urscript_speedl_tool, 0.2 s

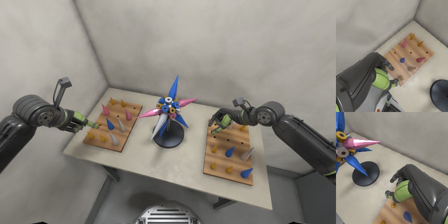R 187 545 342, -56 80 -23, -5 24 97, 16, tips 15 25 124, 15 68 126, 6 43 74, -10 40 66, -22 39 60. L -295 500 326, 57 81 11, 73 -44 -52, 16, tips 15 -25 124, 15 -69 125, 6 -43 74, -10 -40 66, -21 -39 60. Base. Head 0 52. Camera 1418, 0 79 62, 100 0 0

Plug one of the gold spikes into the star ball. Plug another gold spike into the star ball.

speedl(in_tool([-0.077, -0.073, 0.048, -0.37, -0.87, -0.14]), a=5) # right
rq_move(212) # right
set_thumb([0.000, 0.000, 0.000]) # right
set_index([0.000, 0.000, 0.000]) # right
set_middle([0.000, 0.000, 0.000]) # right
set_ring([0.000, 0.000, 0.000]) # right
set_little([0.000, 0.000, 0.000]) # right
speedl(in_tool([-0.036, -0.083, 0.097, 0.61, -0.67, 0.58]), a=5) # left
rq_move(213) # left
set_thumb([0.000, 0.000, 0.000]) # left
set_index([0.000, 0.000, 0.000]) # left
set_middle([0.000, 0.000, 0.000]) # left
set_ring([0.000, 0.000, 0.000]) # left
set_little([0.000, 0.000, 0.000]) # left
set_base([0.000, 0.000, 0.00])
set_head([0.00, 0.00])
